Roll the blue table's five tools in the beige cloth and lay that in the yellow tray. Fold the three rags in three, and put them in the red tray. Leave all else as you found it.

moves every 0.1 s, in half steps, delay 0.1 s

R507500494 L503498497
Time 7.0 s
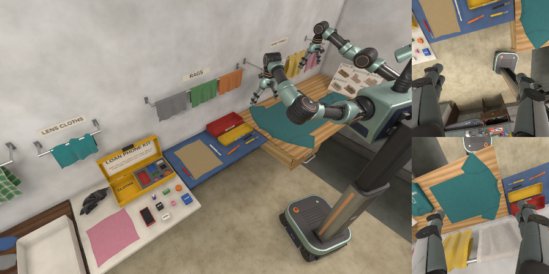C544 R679666603500600500406500467126t500425646i512574647m488574647e732634548 L581671502500600500594500533126t500575645i512426647m488426647e600636428

B500503500
B500511500
B500522500
B500533500
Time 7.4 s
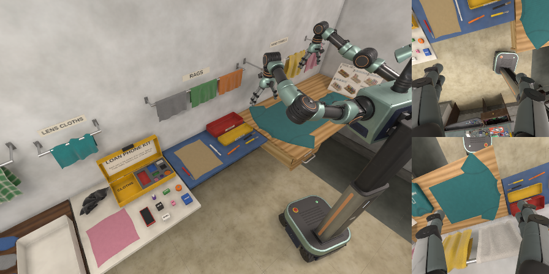C544 R677666602500600499406500467126t500425646i512574647m488574647e728634547 L579670501500600500594500533126t500575645i512426647m488426647e596636426

B500542501
B500551501
B500557501
R503498495 B500562501
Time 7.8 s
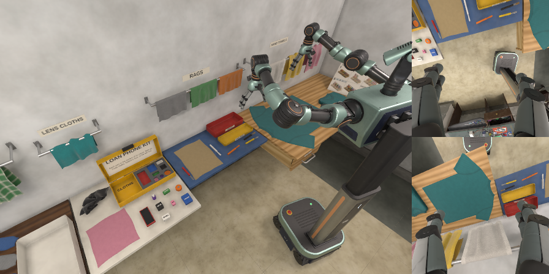C544 R652666593500600500406500466126t500425646i512574647m488574647e708634540 L554671492500600500594500534126t500575645i512426647m488426647e577636419

B500564501
B500563500
L510496498 B500564500
B500559501
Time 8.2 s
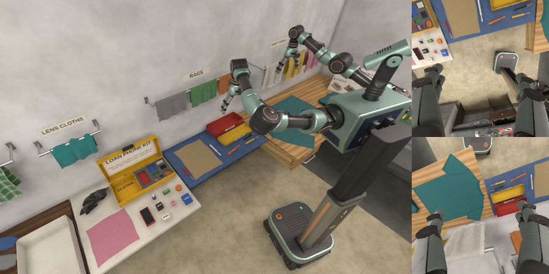C544 R630666585500600500406500466126t500425646i512574647m488574647e683634531 L532671484501600500594499534126t500575645i512426647m488426647e552635410

B500555501
B500548501
B500540500
B500529500
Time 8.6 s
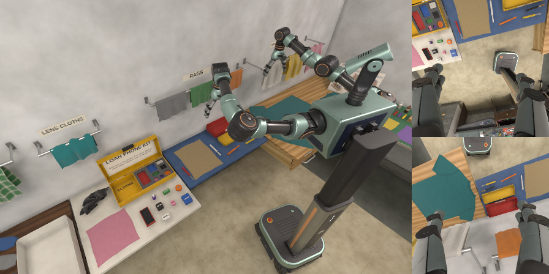C544 R609666578501600500406501466126t500425646i512574647m488574647e663634524 L512671476501600500594499534126t500575645i512426647m488426647e533635402

B500520500
B500509500
B502505502
B505510507
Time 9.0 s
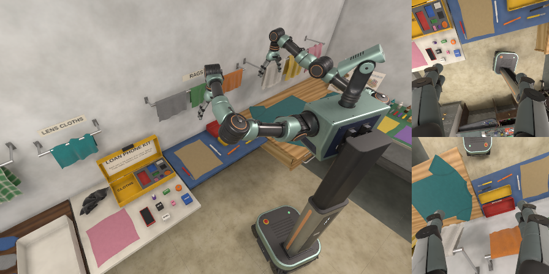C544 R604666576500600500406500466126t500425646i512574647m488574647e658634523 L507670474500600500594500534126t500575645i512426647m488426647e527635400

B509520512
B513529516
B517538521
B521546526
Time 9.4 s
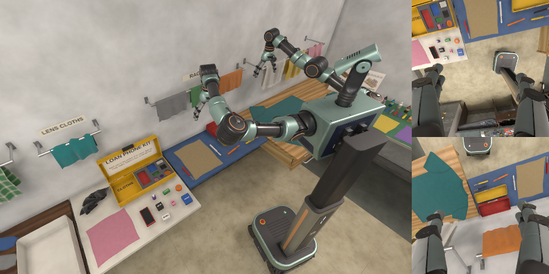C544 R588666574500600500408499462126t500425646i512574647m488574647e642634523 L495670468500600500592500538126t500575645i512426647m488426647e517635396

B523552530
B525557533
B527561535
B528563536
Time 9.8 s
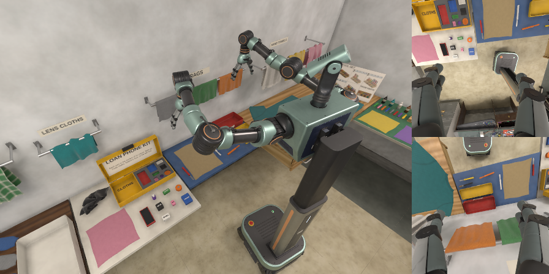C544 R547666568500600500412500453126t500425646i512574647m488574647e607634522 L465671454500600500588500547126t500575645i512426647m488426647e495636383

B528564537
B528565537
B528565537
B527563536
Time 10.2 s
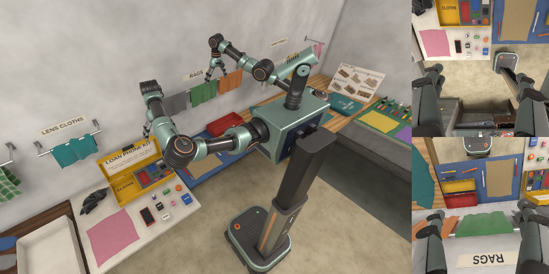C544 R498666554500600500418500443126t500425646i512574647m488574647e568634517 L430671431501600500582499557126t500575645i512426647m488426647e472636367

B526559534
B524554531
B521547527
B518542524
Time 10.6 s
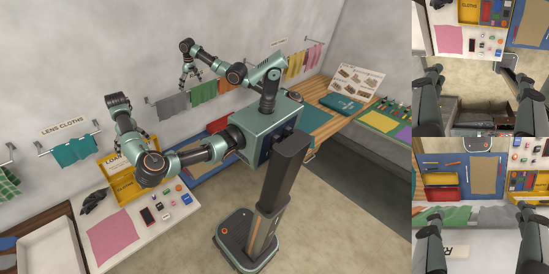C544 R466666542501600500423500436126t500425646i512574647m488574647e536634509 L409671413501600500577499564126t500575645i512426647m488426647e453636351

B515534520
B512526515
B508517510
B504508505
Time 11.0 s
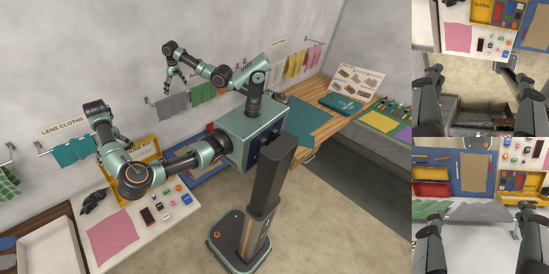C544 R448666533501600500426500433126t500425646i512574647m488574647e520634504 L397671402501600500574499567126t500575645i512426647m488426647e445635342

hold
hold
hold
hold
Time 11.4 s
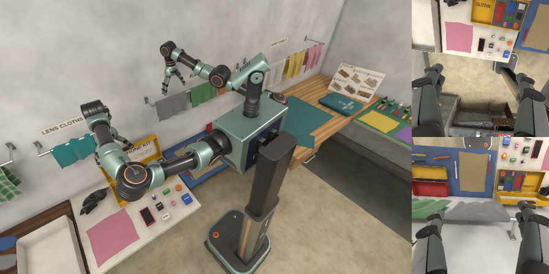C544 R450666534500600500426500433126t500425646i512574647m488574647e519634504 L399670403500600500574500567126t500575645i512426647m488426647e444635342

hold
hold
hold
hold
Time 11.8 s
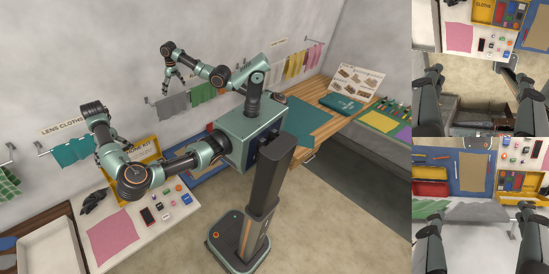C544 R449666533500600500426500433126t500425646i512574647m488574647e519634504 L397671402501600500574499567126t500575645i512426647m488426647e444636342

hold
hold
R510500498 L506498499
hold
